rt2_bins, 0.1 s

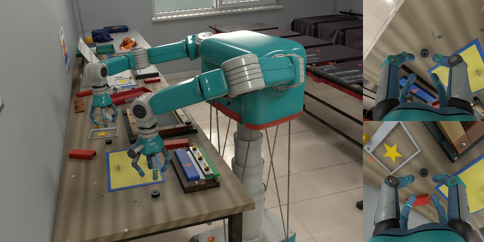R 567 -212 104, 0 0 -100, 17 99 0, 51, tips 0 -32 123, 32 0 123, 0 32 123, -32 0 123. L 527 242 101, 0 1 -100, 99 -15 0, 50, tips 0 32 123, 32 0 123, 0 -32 123, -32 0 123. Base. Camera 793 1110 672, -36 -84 -41, -90 42 -6

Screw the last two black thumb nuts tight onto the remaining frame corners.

0 128 129 121 128 128 160 151 128 128 128 128 128 128 128 128 128 128 128 128 128 128 121 128 128 159 155 128 128 128 128 128 128 128 128 128 128 128 128 128 128 128
